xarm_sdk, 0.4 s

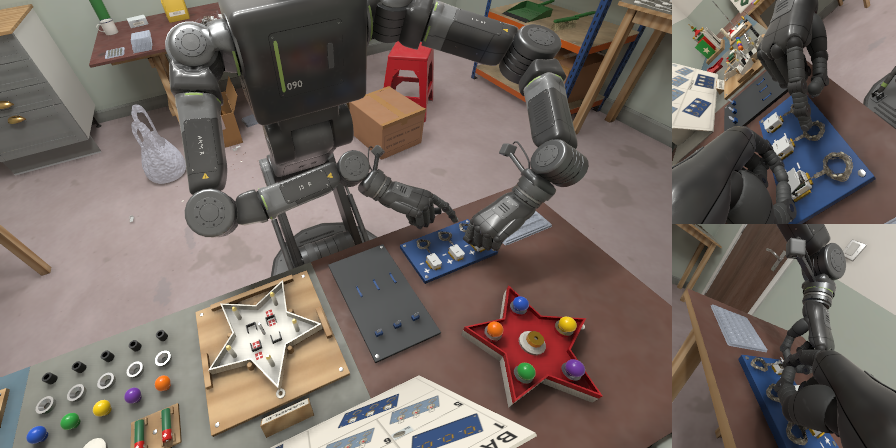R 382 146 817, 29 29 -91, 64 65 41, 0, tips 33 78 94, 29 110 121, 5 40 64, -10 38 59, -22 37 54. L 477 227 808, 0 0 -100, 0 100 0, 0, tips 17 -39 105, 19 -51 107, 7 -46 61, -10 -44 54, -22 -43 49. Base. Camera 817 -205 1420, -65 20 -74, 37 93 -8
right.set_servo_cartesian([382.4, 146.1, 817.1, 155.8, 0.1, 135.6])
right.set_gripper_position(0)
right.move_thumb(33.1, 78.0, 94.0)
right.move_index(28.6, 109.7, 121.1)
right.move_middle(5.2, 40.0, 64.1)
right.move_ring(-10.1, 37.9, 58.7)
right.move_little(-22.1, 37.1, 54.2)
left.set_servo_cartesian([476.7, 227.1, 808.5, 179.9, 0.1, -180.0])
left.set_gripper_position(0)
left.move_thumb(17.2, -39.0, 105.3)
left.move_index(19.4, -51.4, 107.0)
left.move_middle(6.9, -45.6, 60.6)
left.move_ring(-10.1, -43.6, 54.1)
left.move_little(-22.3, -43.0, 49.4)
base.move(0.0, 0.0, 0.0)

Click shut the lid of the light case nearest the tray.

right.set_servo_cartesian([382.7, 146.4, 817.3, 156.0, 0.1, 135.6])
right.move_thumb(33.3, 77.7, 94.2)
right.move_index(28.5, 109.9, 121.0)
right.move_middle(5.2, 39.4, 64.5)
right.move_ring(-10.1, 38.1, 58.7)
right.move_little(-21.8, 37.1, 54.1)
left.set_servo_cartesian([466.0, 227.7, 803.1, 179.9, 0.1, -179.9])
left.move_thumb(20.2, -56.9, 93.3)
left.move_index(23.5, -37.0, 94.9)
left.move_middle(6.7, -44.1, 66.5)
left.move_ring(-10.1, -41.5, 59.1)
left.move_little(-20.9, -40.0, 53.9)
base.move(-0.1, 0.0, 0.0)
